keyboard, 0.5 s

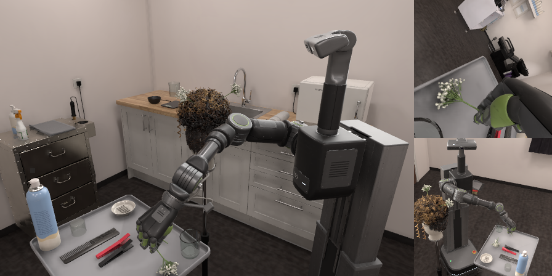R -146 565 609, -24 96 17, -57 0 -82, 0, tips 16 41 114, 20 57 111, 6 50 70, -12 46 63, -26 44 57. Camera 1601, 0 37 93, 100 0 0

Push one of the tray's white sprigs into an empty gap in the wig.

> a5 r21 w3 thumb 2 12 -6 index 3 -13 -5 middle 0 0 -3 ring 0 0 -2 little 1 0 -1
